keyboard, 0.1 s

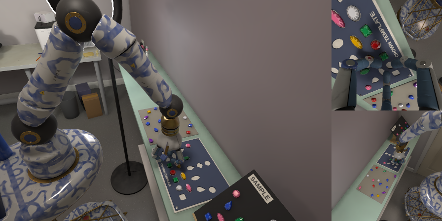R 19 603 485, -1 100 0, -73 0 68, 23, tips 0 -20 132, 17 9 132, -17 9 132. Base. Camera 1467, 1 60 80, 100 -1 0

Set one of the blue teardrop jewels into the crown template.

> a5 r3 w20 e1
